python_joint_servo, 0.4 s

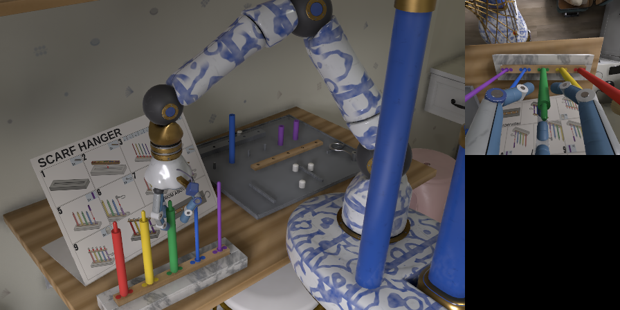R joints -29 28 44 102 -22 59 22, 257 400 184, -1 0 -100, 50 87 -1, 32, tips 0 -24 146, 20 12 147, -21 12 146. Torso joints 587. Base. Camera -531 822 834, 70 -51 -49, -59 -81 0
arm.servo_j([-0.512, 0.483, 0.771, 1.786, -0.378, 1.034, 0.378])
arm.gripper.move(0.032)
arm.move_thumb(0.000, -0.024, 0.146)
arm.move_index(0.020, 0.012, 0.147)
arm.move_middle(-0.021, 0.012, 0.146)
torso.move(0.587)
base.move(0.000, 0.000, 0.000)

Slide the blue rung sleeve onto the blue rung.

arm.servo_j([-0.422, 0.359, 0.817, 1.670, -0.266, 1.239, 0.251])
arm.gripper.move(0.033)
arm.move_thumb(0.000, -0.025, 0.146)
arm.move_index(0.021, 0.012, 0.147)
